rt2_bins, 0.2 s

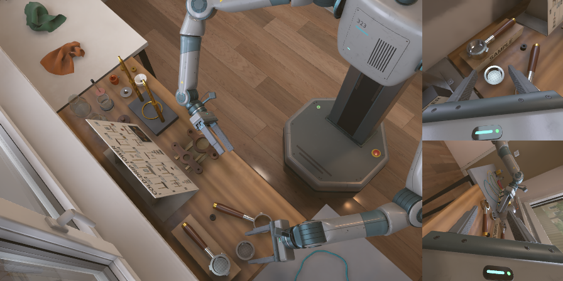R 635 -164 895, 12 97 -22, 56 12 82, 81. L 810 150 827, 57 -44 -70, -61 -80 0, 85. Base. Camera 933 271 2148, -20 -36 -91, -74 66 -10

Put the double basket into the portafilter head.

0 128 128 128 128 128 128 95 132 125 115 128 128 128 86 128 128 128
